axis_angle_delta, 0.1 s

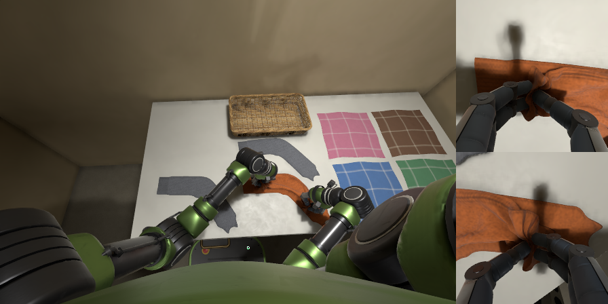R 274 -350 829, 0 0 -100, -66 -75 0, 1, tips 0 -10 144, 12 8 145, -12 8 145. L 386 -165 828, 0 0 -100, 3 -100 0, 0, tips 0 8 143, 12 -8 145, -12 -8 145. Base. Head -3 62. Camera 96 -5 1663, 47 -2 -88, -5 -100 0

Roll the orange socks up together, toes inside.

right position: 0.0 0.0 -0.2; rotation: 0.90 0.43 0.03 0.1; gripper: 0.0; thumb: 0.0 1.2 -0.5; index: 0.0 -0.8 -0.3; middle: 0.0 -0.8 -0.3
left position: 0.0 0.0 -0.1; thumb: 0.0 -0.9 -0.4; index: 0.0 0.7 -0.3; middle: 0.0 0.7 -0.3
base: 0.0 0.0 0.0
